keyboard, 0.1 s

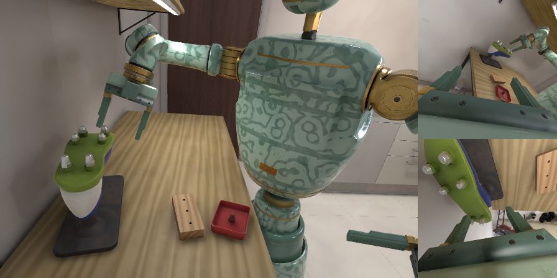R -196 236 542, -27 91 -32, 95 31 8, 80. L 236 296 223, -94 15 32, 24 -40 88, 110. Base. Camera 497, 3 41 91, 100 -8 0

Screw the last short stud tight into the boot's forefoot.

R> s1 z25
